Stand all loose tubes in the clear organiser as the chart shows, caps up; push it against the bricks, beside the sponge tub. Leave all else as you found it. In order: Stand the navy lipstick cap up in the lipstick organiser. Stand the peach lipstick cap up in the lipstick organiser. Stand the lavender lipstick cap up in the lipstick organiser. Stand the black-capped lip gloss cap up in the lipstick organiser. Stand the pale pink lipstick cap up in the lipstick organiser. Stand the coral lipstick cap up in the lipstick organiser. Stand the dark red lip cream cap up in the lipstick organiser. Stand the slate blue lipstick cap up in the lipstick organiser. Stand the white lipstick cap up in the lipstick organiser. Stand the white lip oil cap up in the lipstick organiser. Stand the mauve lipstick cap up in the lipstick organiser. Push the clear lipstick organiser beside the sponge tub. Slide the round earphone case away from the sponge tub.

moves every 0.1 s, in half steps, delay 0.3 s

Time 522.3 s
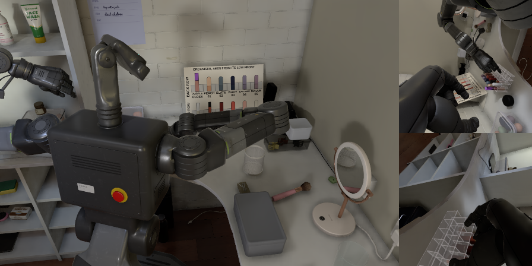C535 R460692505502585553400500504039t515510624i515584626m506543574r490540566l479539560e556629462 L380623492525580554405510529020t515478625i516429626m506457574r490460566l479461559e300637444

R501512507
R502522513
R502530514502500501500
R502530513
R503528508
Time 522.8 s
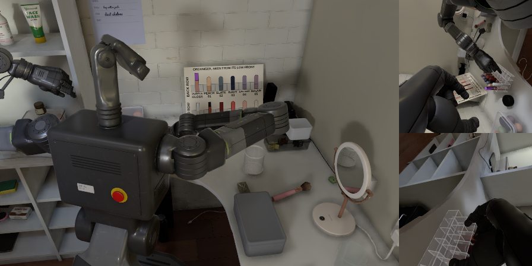C535 R460694506502585553400500504039t515510624i515584626m506543574r490540566l479539560e556630463 L379623492525580554405510529020t515478625i516429626m506457574r490460566l479461559e300637444

R502524505500500500500
R503518504
R503514504
R506508510500496500500
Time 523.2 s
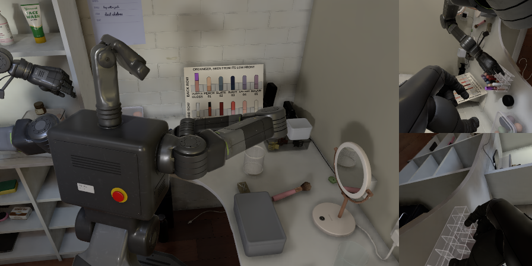C535 R460700509502585553400500504039t515510624i515584626m506543574r490540566l479539560e555635463 L380623492525580554405510529020t515478625i516429626m506457574r490460566l479461559e300637444

R511504522500490500500
R516498535500486500500e492446516
R517498545500484500500e480430526
R513498554500486500500e465422536
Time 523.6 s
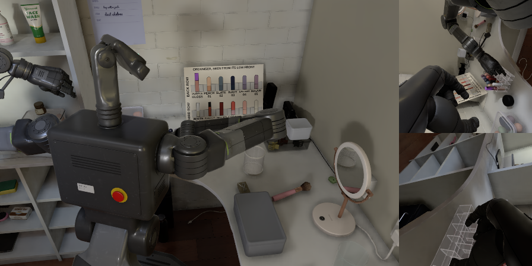C535 R461702510501585553400500502039t515510625i515584626m506543574r490540566l479539560e555636464 L380623492525580554405510529020t515478625i516429626m506457574r490460566l479461559e300637444

R509498557499488502500
R503498556499490502500
R502498557500492500500
R502498557501494498500e393406555
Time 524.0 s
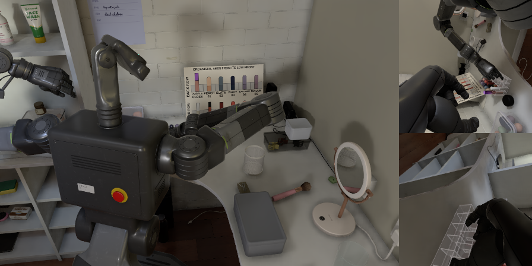C535 R463702519496585553400500492039t515510625i515584626m506543574r490540566l479539560e551624468 L380623492525580554405510529020t515478625i516429626m506457574r490460566l479461559e300638444

R502496557503496499500e412440540
R497498553500496500500e442480529
R496498552i499500499e460502524
R496498552500498500500e469506520
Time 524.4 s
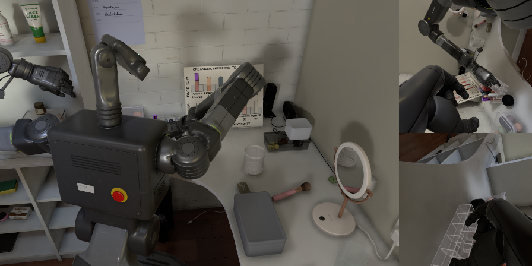C535 R463702530493585553401500487039t515510625i515584626m506543574r490540566l479539560e534604478 L379623492525580554405510529020t515478625i516429626m506457574r490460566l479461559e300637444

R494498551e474510520
R492500550e473516517
R491500552e472518519
R491496552500502500500e473516517
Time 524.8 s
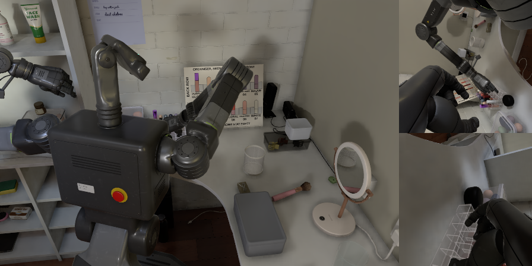C535 R462702542492585552401500485039t515509624i514584625m506543574r490540566l479539560e523602484 L380623492525580554405510529020t515478625i516429626m506457574r490460566l479461559e300638444

R490496554500504500500i501500501
R485498551502506501500
R479498552502508501500
R472500553502508501500e460524520
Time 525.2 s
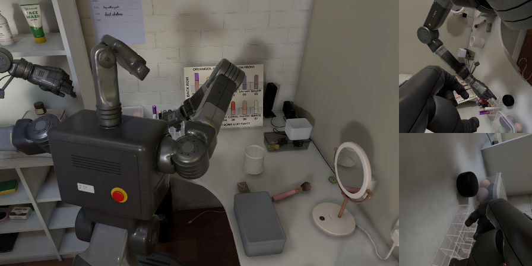C535 R459702552493585552401500486039t516510624i515584625m506543574r490540566l479539560e517605487 L380623492525580554405510529020t515478625i516429626m506457574r490460566l479461559e300637444

R467498555500506500500t499501500e456526520
R466498548e459528517
R470496541t500505500i500495500m500500499r500500499l500500499
R480496535t500509499i500492499m500500497r500500497l501500497
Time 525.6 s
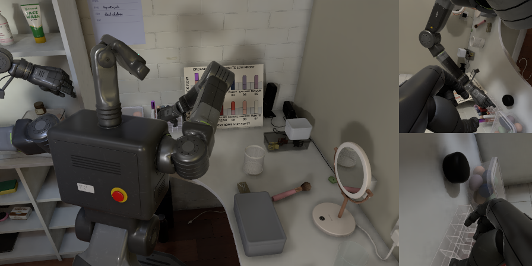C535 R455702561495585553400500490039t516509625i515584626m506543574r490540566l479539560e511608490 L379623492525580554405510529020t515478625i516429626m506457574r490460566l479461559e300637444

R491498529
R497498523t499497500i500504500m500500501r500500501l500500501e493522505
R501498519t499494500i500507500m500500503l500500502
R501498512t499493500i500507500
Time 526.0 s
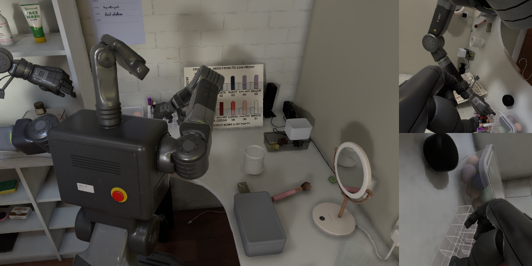C535 R449702570495585552400500491031t516515624i515578625m506544572r490540564l479539557e502614494 L379623492525580554405510529020t515478625i516429626m506457574r490460566l479461559e300637444

Rt499496500i499507500
Rt498497500i498507500
Ri497506500
Rt497498500i496506500
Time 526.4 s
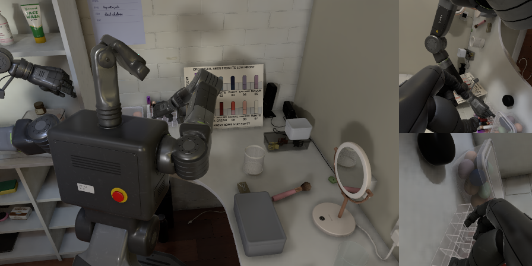C535 R449702572495585552400500490038t517510624i517581625m506544574r490540566l479539559e501616494 L380623492525580554405510529020t515478625i516429626m506457574r490460566l479461559e300637444

R504496505t497499500
R504490500
R504480497t497500500i496505499e514486494
R503468495e520480492
R498458486502500501500e523472490
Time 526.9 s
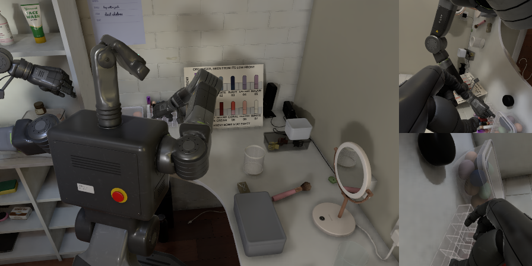C535 R449702572495585552401500490040t516508624i516584626m506544574r490540566l479539559e502616494 L380623492525580554405510529020t515478625i516429626m506457574r490460566l479461559e300637444

R491450470502496501500t501501500i499500500e525462486
R480444451500488500500i501497500e531456480
R471438435498480499500t502501500i502496500e533458479
R465442423498472499500t501496500i502502500e533464479
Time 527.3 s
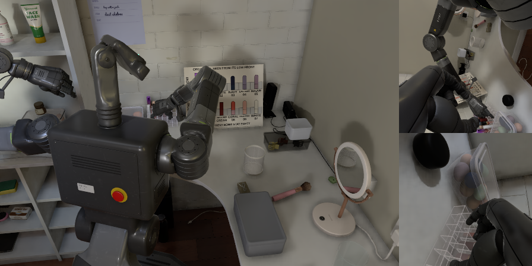C535 R449698571495585553400500490043t513508624i513588625m506544574r490540566l479539559e505613493 L379623492525580554405510529020t515478625i516429626m506457574r490460566l479461559e300638444

R461454414498468499500e535476480
R460476412498466499500t500495500i501505500e533498488
R459504413496466500500t500495500i501504500e524516497
R466530426496472500500
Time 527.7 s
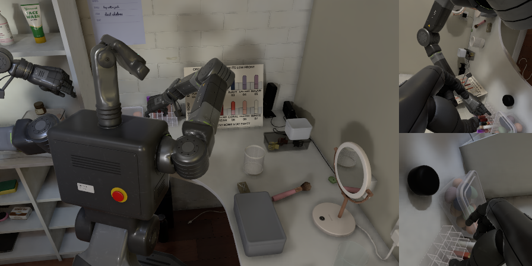C535 R443686557488585551403501476043t515508624i514587625m506544574r490540566l479539559e513603488 L380623492526580554405510529020t515478625i516429626m506457574r490460566l479461559e300637444

R473546443498478499500
R483544464500486500500
R490536477500492500500
R496522487
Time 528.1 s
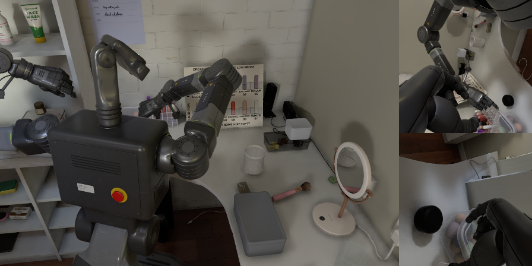C535 R436686543479586547409501458050t515503624i515592625m506544574r490540566l479539559e517606488 L380623492525580554405510529020t515478625i516429626m506457574r490460566l479461559e300637444

R499510493500498500500
hold
hold
R504510497
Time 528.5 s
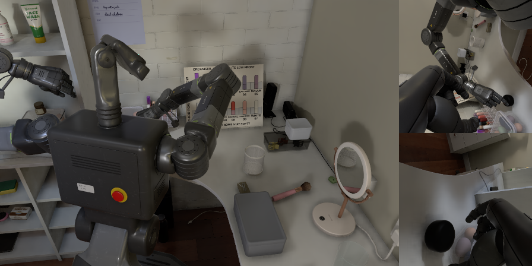C535 R433694537476586545412501452051t515502624i515592625m506544574r490540566l479539559e516610489 L380623492525580554405510529020t515478625i516429626m506457574r490460566l479461559e300637444

R505524496497500501500
R505538496
R502540496
R502534496500498500500
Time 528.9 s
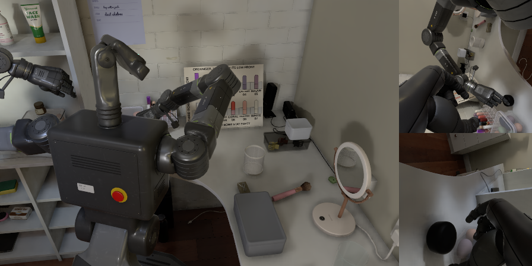C535 R433696537476586545413501451051t515502624i515592625m506544574r490540566l479539559e516612490 L380623492525580554405510529020t515478625i516429626m506457574r490460566l479461559e300637444

R501524498
R501514498
R501508498
hold
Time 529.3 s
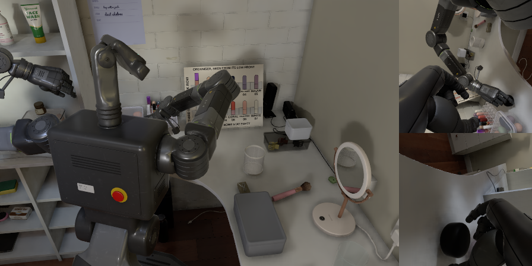C535 R433703536475587544413500451051t515502624i515592625m506544574r490540566l479539559e516618491 L380623492525580554405510529020t515478625i516429626m506457574r490460566l479461559e300637444

R503500499
Rt500503500i499495500
Rt500508500i499490500
Rt500512500i500486500
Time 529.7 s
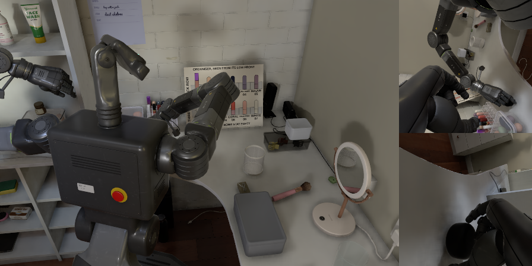C535 R433705536475587544413500450051t515502624i515592625m506544574r490540566l479539559e516619491 L380623492525580554405510529020t515478625i516429626m506457574r490460566l479461559e300637444

Rt500512500i500487500
Rt500511500i500494500
Rt500501500i500498500
Rt501504500i501493500m500500498r500500499l500500499
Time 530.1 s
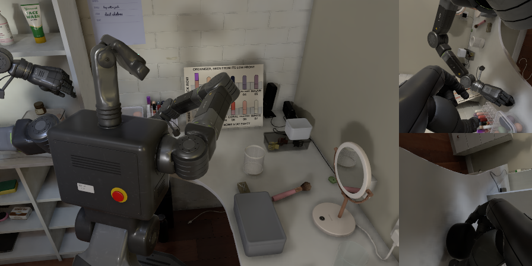C535 R433705536475587544413500451036t515511624i515580625m506544574r490540566l479539559e516619491 L380623492525580554405510529020t515478625i516429626m506457574r490460566l479461559e300637444

Rt501508499i502488499m500500497r500500497l500500497
Rt501510499l501500497
Rt500513499i501488499m500500497r500500497
Rm500500497r500500497l501501498
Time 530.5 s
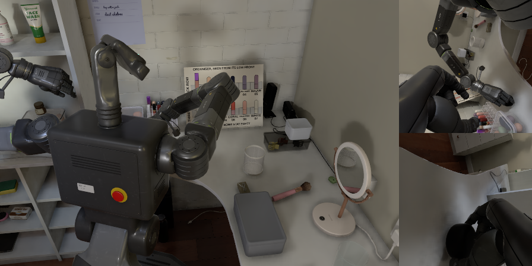C535 R433705536475587544413500451036t515511625i515579625m506544573r490540566l479539559e516619491 L380623492525580554405510529020t515478625i516429626m506457574r490460566l479461559e300637444

Rm500500497l500500498
Ri501488498m500500497r500500497l500500498
Rm500500497r500500497l500500498
R504498500
R512498504497500501500m500500497r500501497l500501498
R523498512
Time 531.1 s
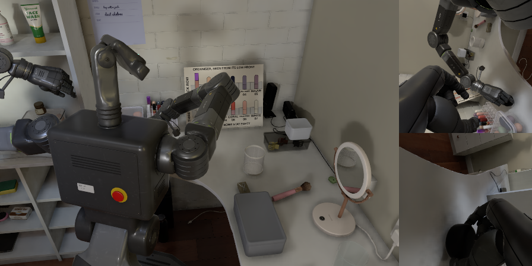C535 R433705536475587544413500451035t515511624i515579626m506544568r490540561l479540555e516619491 L380623492525580554405510529020t515478625i516429626m506457574r490460566l479461559e300637444

R534498518
R544500523t501513499m500501498r499501499l500501499
R550500526e528520490
R548500525e528522490
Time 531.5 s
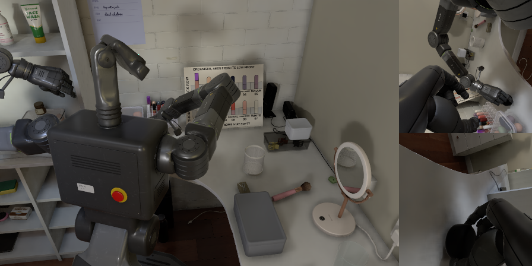C535 R436705538475587542413499450035t515511625i515578625m506544565r490541557l479540552e518620491 L379623492525580554405510529020t515478625i516429626m506457574r490460566l479461559e300637444

R539500520r500502499e520518492
R527500514
R518498509
R511498506t501506500i501494500r500499500
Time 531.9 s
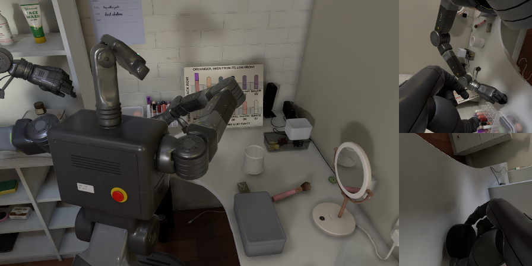C535 R444705542475587543413499450035t515511625i515578625m506545563r490542557l478541551e522623489 L380623492525580554405510529020t515478625i516429626m506457574r490460566l479461559e300637444

Rt499500500i500499500
Rt500499500i500501500
Rt500498500i500501500
Rt500498500i500502500
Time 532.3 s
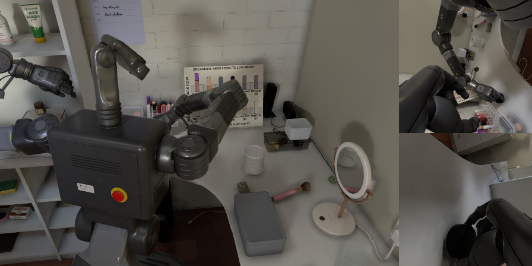C535 R448705545475587542413499450035t515511625i515579625m506545563r490543556l478541551e524624489 L379623492525580554405510529020t515478625i516429626m506457574r490460566l479461559e300637444

Rt500497500i500503500
Rt500493500i500510500m500499504r500499504l500500502
Rt501492500i500511500m500498507l500499503
Rt501495500m500498508r500497505
Rm500500506r500499505l501498505
Rm500501504r500500504l500499503
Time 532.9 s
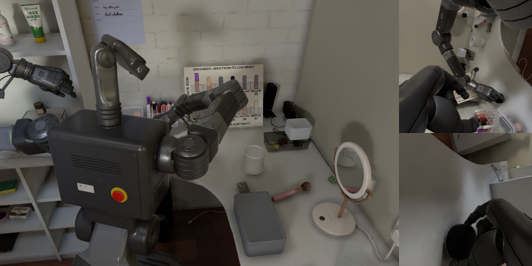C535 R448705545475587542413499451043t514507625i515584625m506544564r490542557l478541552e524624489 L380623492525580554405510529020t515478625i516429626m506457574r490460566l479461559e300637444

Rm500501503r500501503l500500503
Rr500500502l500500502
Rr500500502
hold
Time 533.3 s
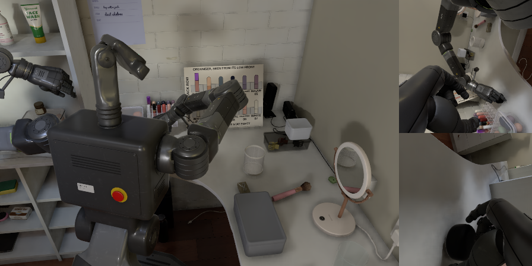C535 R448705545475587542413499451051t515501625i515592625m506543573r490540564l478539557e524624489 L380623492525580554405510529020t515478625i516429626m506457574r490460566l479461559e300637444

R501496498l501500501
R502486496
R503470495t500497500i500503500
R504448488t500495500i500505500
R502432479t500497500i500503500
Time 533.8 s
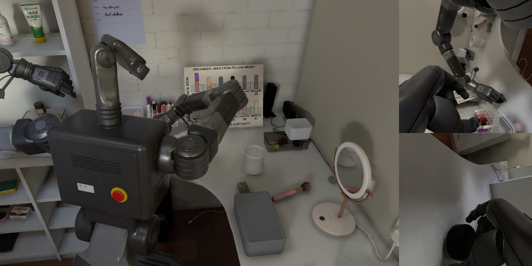C535 R448704545475587542413499451051t515502625i515592625m506544574r490540566l479539559e524624489 L380623492525580554405510529020t515478625i516429626m506457574r490460566l479461559e300637444

R503420463t500493500i500506500
R504418448t500490498i500509498
R507422434
R508430423500500500500
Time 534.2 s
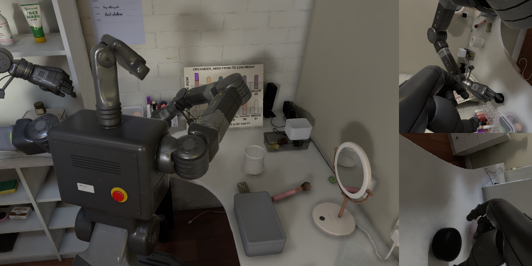C535 R448693541475587543413499451059t515496625i515598625m506544574r490540566l479539559e527614486 L380623492525580554405510529020t515478625i516429626m506457574r490460566l479461559e300637444

R507444425
R506458433
R504472448
R503484463
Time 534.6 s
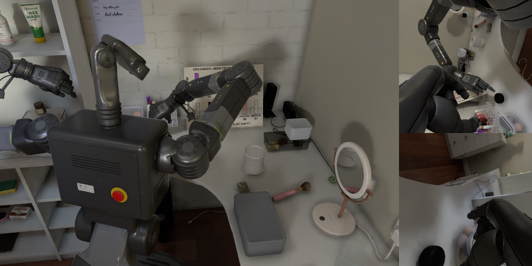C535 R450680529475587543413500451070t515488623i515602625m506544574r490540566l479539559e532604479 L380623492526580554405510529020t515478625i516429626m506457574r490460566l479461559e300637444

R503492481
hold
hold
hold
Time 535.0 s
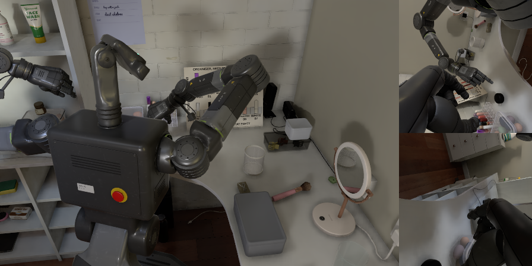C535 R450675520475587543413500451070t515488623i515602625m506544574r490540566l479539559e536596473 L380623492525580554405510529020t515478625i516429626m506457574r490460566l479461559e300637444

hold
hold
hold
hold
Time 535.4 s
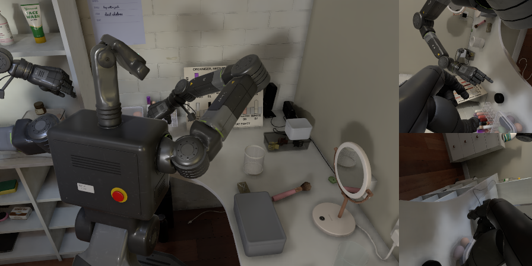C535 R450675520475587543413500451070t515488623i515602625m506544574r490540566l479539559e536596473 L379623492525580554405510529020t515478625i516429626m506457574r490460566l479461559e300637444

hold
hold
hold
hold
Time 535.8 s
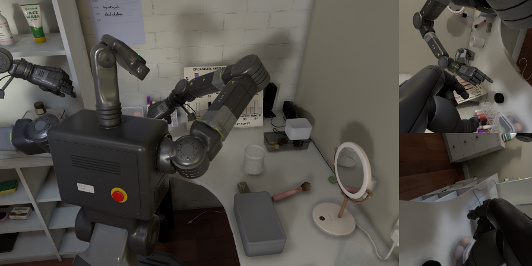C535 R450675520475587543413499451070t515488623i515602625m506544574r490540566l479539559e536596473 L380623492525580554405510529020t515478625i516429626m506457574r490460566l479461559e300637444

hold
hold
hold
hold
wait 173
done
